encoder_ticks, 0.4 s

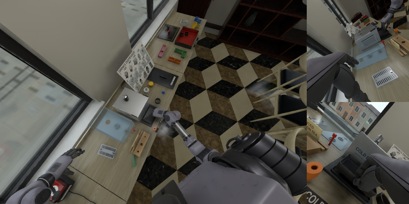R joints -13 1 94 41 -42 -58, 401 -181 50, 23 11 -97, 79 57 25, 0, tips 15 42 123, 21 53 125, 5 52 125, -12 43 56, -28 40 51. L joints -18 58 117 70 -53 -28, 390 390 248, 0 0 -100, -71 71 0, 96, tips 15 12 123, 26 -105 124, 5 -106 125, -16 -106 122, -40 -102 103. Torso joints 613. Base. Camera 208 -33 942, 32 -22 -92, -57 -82 0
1897,2056,3115,2517,1574,1391,0,15,42,123,21,53,125,5,52,125,-12,43,56,-28,40,51,1840,2710,3381,2848,1440,1732,96,15,12,123,26,-105,124,5,-106,125,-16,-106,122,-40,-102,103,613,0,0,2048

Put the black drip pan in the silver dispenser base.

1908,2037,3096,2465,1576,1397,0,23,83,97,19,26,109,5,29,110,-12,43,56,-27,40,51,1841,2710,3381,2849,1440,1732,96,15,12,123,26,-105,124,5,-106,125,-16,-106,122,-40,-102,103,613,0,0,2048
